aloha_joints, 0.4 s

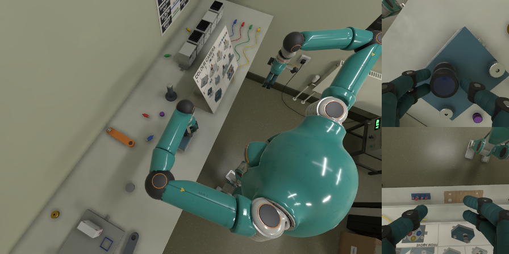R joints 106 112 -81 134 111 -88 -61, 300 -355 241, -1 0 -100, -25 97 1, 49, tips 0 -34 145, 12 33 147, -12 32 147. L joints 98 48 -80 98 -87 83 123, 473 86 122, 0 0 -100, 60 80 0, 40, tips 0 29 146, 12 -28 147, -12 -28 146. Torso joints 463. Base. Camera 250 337 969, 24 -31 -92, -77 -64 2
[1.713, 0.834, -1.389, 1.704, -1.519, 1.443, 2.152, 0.32, 0.000, 0.029, 0.146, 0.012, -0.028, 0.147, -0.012, -0.028, 0.146, 1.855, 1.959, -1.410, 2.334, 1.944, -1.537, -1.056, 0.39, 0.000, -0.034, 0.145, 0.012, 0.033, 0.147, -0.012, 0.032, 0.147, 0.463, 0.000, 0.000, 0.000]

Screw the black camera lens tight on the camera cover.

[1.712, 0.836, -1.393, 1.710, -1.522, 1.439, 2.895, 0.14, 0.000, 0.025, 0.146, 0.012, -0.021, 0.147, -0.012, -0.020, 0.147, 1.855, 1.960, -1.410, 2.334, 1.944, -1.537, -1.057, 0.39, 0.000, -0.034, 0.145, 0.012, 0.033, 0.146, -0.012, 0.033, 0.147, 0.463, 0.000, 0.000, 0.000]
